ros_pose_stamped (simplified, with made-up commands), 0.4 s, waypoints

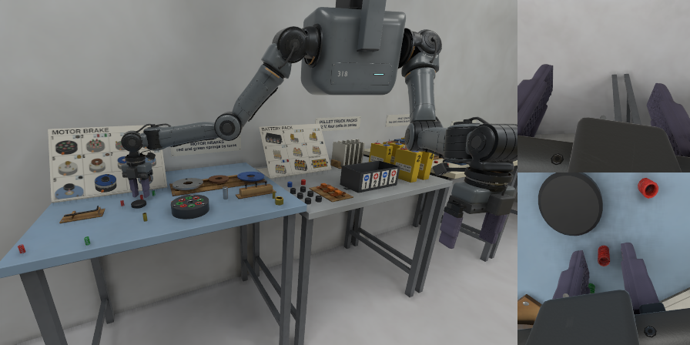R -39 -806 869, 0 0 -100, -23 -97 0, 34. L 534 25 944, 0 0 -100, 0 -100 0, 94. Base. Camera 906 -497 1238, -94 16 -31, 17 99 0
right_pose: {position: {x: -0.0395, y: -0.8057, z: 0.8686}, orientation: {x: 0.993, y: -0.116, z: -0.001, w: 0.001}}
right_gripper: {position: 0.0339}
left_pose: {position: {x: 0.5336, y: 0.0252, z: 0.9443}, orientation: {x: 1.000, y: 0.000, z: 0.000, w: 0.000}}
left_gripper: {position: 0.0940}
base: {forward: 0.0000, left: 0.0000, turn_left: 0.000}

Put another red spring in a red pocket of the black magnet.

right_pose: {position: {x: -0.0394, y: -0.8057, z: 0.8684}, orientation: {x: 0.993, y: -0.116, z: -0.001, w: 0.001}}
right_gripper: {position: 0.0069}
left_pose: {position: {x: 0.5335, y: 0.0253, z: 0.9443}, orientation: {x: 1.000, y: 0.000, z: 0.000, w: 0.000}}
